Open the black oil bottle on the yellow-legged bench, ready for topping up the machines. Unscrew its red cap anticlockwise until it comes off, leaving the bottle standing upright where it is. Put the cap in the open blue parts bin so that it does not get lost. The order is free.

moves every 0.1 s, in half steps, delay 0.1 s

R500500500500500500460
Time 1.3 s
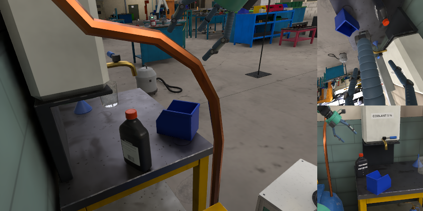C526 R517520403453574549453526415128e660419416

R490500505494506500460
R476502511486516503460
R454508518475532507500
R436514523465550511500
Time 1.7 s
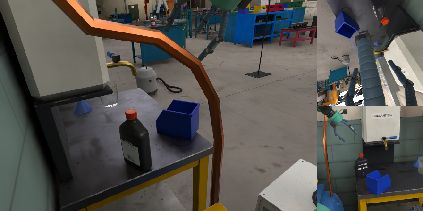C526 R514520405456576547447520418123e658419416

R425518523458564516460
R422520520456574519460
R428520513458582522460
R431524507463588526463
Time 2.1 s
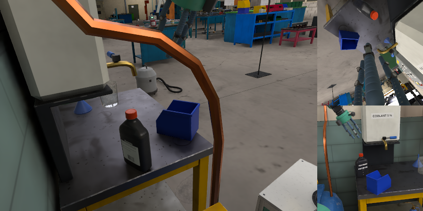C526 R499524409468585541413492451050e642424415

R439526498467590530500
R449526491472592531500
R457528485475592534500
R461530481478594536500
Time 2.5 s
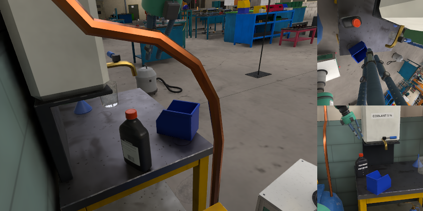C526 R487529408478589539406469517024e625434413

R466530477479594538500
R469532472481594539500
R475538471483594539500
R475538471485594540500
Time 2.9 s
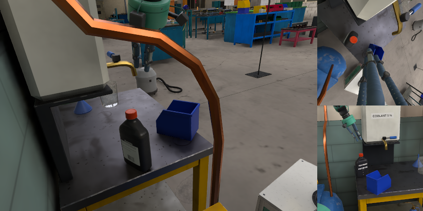C526 R480536403481590540449456574024e615443410

R472540474486594542500
R471542476486594542500
R471544479486594542500
R467546483485592540500
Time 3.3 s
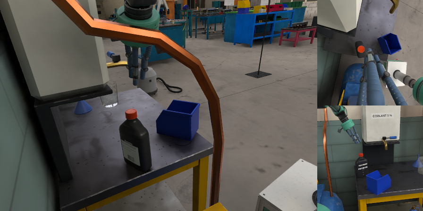C526 R474545398484589543520460590024e607454405

R468540490487578535500
R473532494493560526500
R483518498496536516500
R493508499
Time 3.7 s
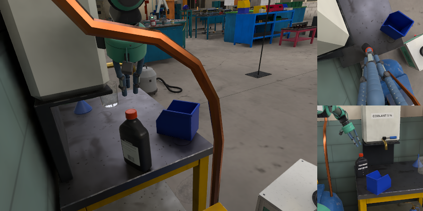C526 R468553396488589544568475569024e598466402

R499498501497502503500
R503498500499500501500
hold
hold
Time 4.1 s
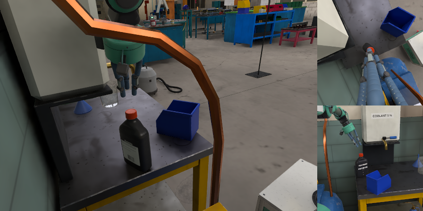C526 R468553396487589544571477567024e597467402

R499508504
R498524509
R495544517
R494556524
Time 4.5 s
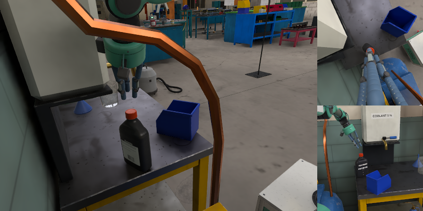C526 R468556397487589544571477567024e597468402

R494558527
R494550524
R496536516
R500530508
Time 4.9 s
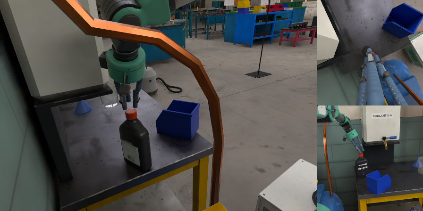C526 R466567401488589544571477567024e595472404

R504528501
R507534501
R507542501
R510548501
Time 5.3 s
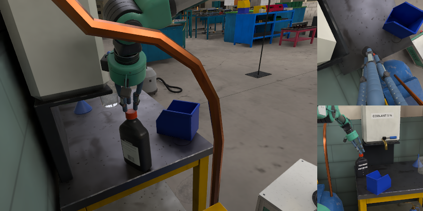C526 R466569402486589544571478567024e595473404

R510552501500494497500
R507552501500486497500
R507552501500474497500
R507552501500464497500
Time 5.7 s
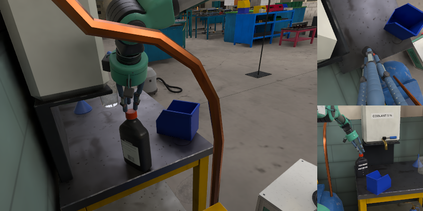C526 R466569402484589543568478570024e596472405

R507552501500456497500
R507552501500454497500
R507552501498456496500
R507552501500456494500
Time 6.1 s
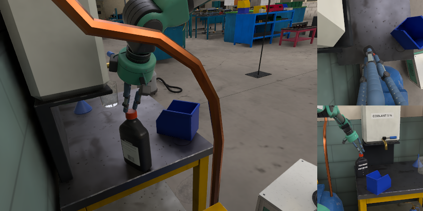C526 R466569402471588537543478588024e603465407

R506548500500456494500
R506542500500456497500
R506534500500456497500
R503526500500456497500
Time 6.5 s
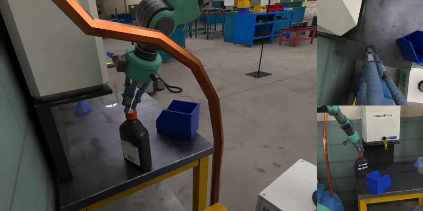C526 R465569401462588528518477596024e609459411

R501522499500456494500
R503520500500456497500
R503520500500456497500
R503520500501456499500
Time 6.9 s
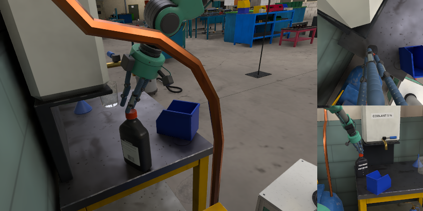C526 R465569401456589514484477596024e612453415

R503520500500456497500
R503520500500456497500
R503520500501456499500
R504520498501456499500
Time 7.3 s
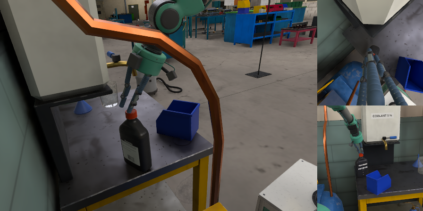C526 R465569400454589499455478587024e613449420

R503520500501456499500
R503520500501456499500
R503520500501456499500
R504520498501456499500
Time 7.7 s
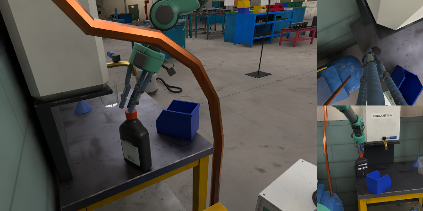C526 R465569400456589486431477569024e612448424

R504520498501456499500
R504520498501454499500
R504520498501454499500
R504520501501456499500
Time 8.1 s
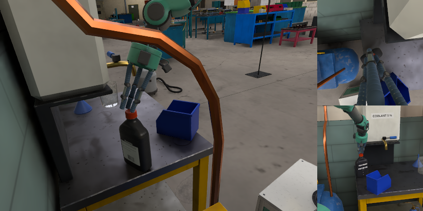C526 R465569400463589473413477544024e610451428

R506520500500456500500
R504520498500456500500
R504520498501456499500
R506520500501456499500
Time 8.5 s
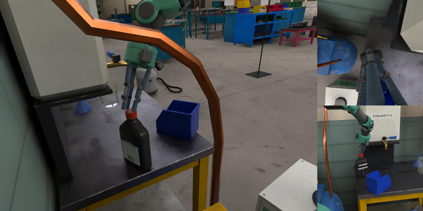C526 R466569399473589463404477516024e605456431

R506520500501454499500
R506520500501454501500
R504520498501460499500
R504520501501468499500
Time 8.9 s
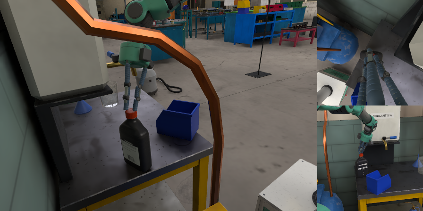C526 R466569399485589456404477485024e599461433

R501512501501480499500
R501500501
R499494501500506500500
R499494501500522500500
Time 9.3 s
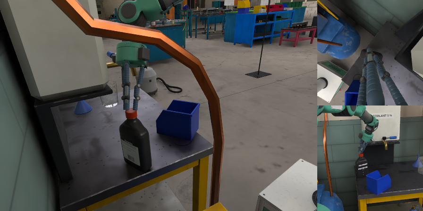C526 R466568399491589455406478474024e595464434

R499494501501540501500
R497496500501556501500
R497498500500566500500
R499498501500568500500
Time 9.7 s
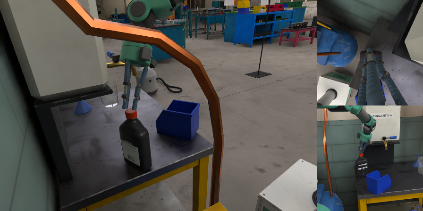C526 R466568399478589461403478505024e601458433

R499500501501566501500
R499498501501566501500
R499500501500566500500
R499498501500566500500
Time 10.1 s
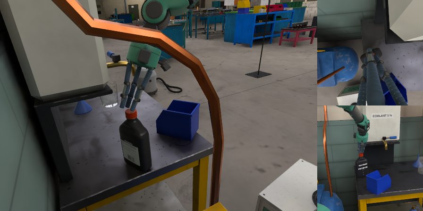C526 R465568400463589473413477544024e609450428

R499498504500564500500
R500500503501562499500
R500500503501562499500
R500498503501562501500
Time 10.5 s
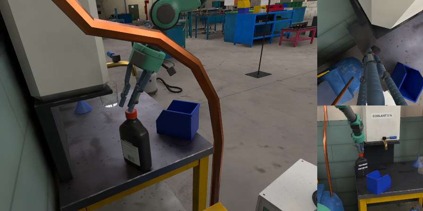C526 R465568400455589494445478581024e612445423

R500500503501564501500
R502502504501566499500
R500500503501568499500
R500498506500568500500
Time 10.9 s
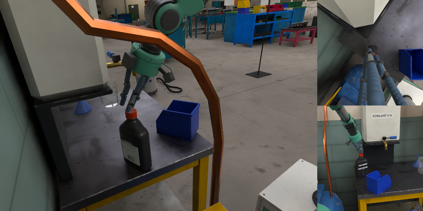C526 R465568401457589514486478596024e611447416

R502500504501568501500
R503500503501568501500
R504500501500568500500
R504500501500568500500
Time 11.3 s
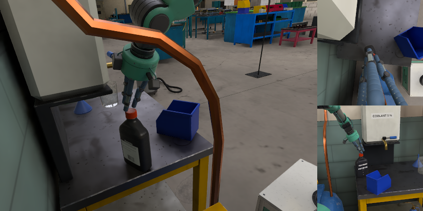C526 R466568402468589533532478592024e605454410

R503502503501564499500
R501504501501554499500
R501504501500540500500
R501502501500522500500
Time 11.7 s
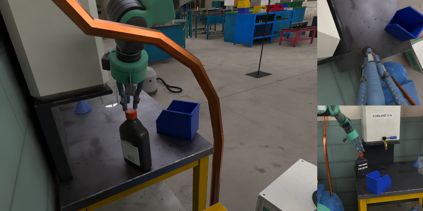C526 R466568402485589543567477571024e596464405

hold
hold
hold
R503510500
R503520500500498500500
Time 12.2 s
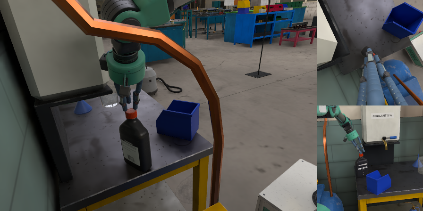C526 R466568402488589543571477567024e593467404

R503520500500486500500
R503520500500472500500
R503520500500456500500
R501520499501444499500
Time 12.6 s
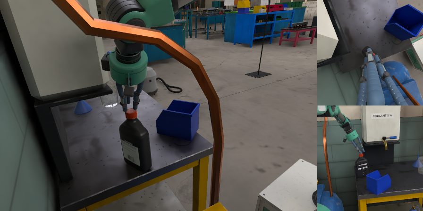C526 R466568402483589542565478573024e596464405

R501520499500438497500
R501520499500438497500
R501520499499438499500
R501520499499436499500
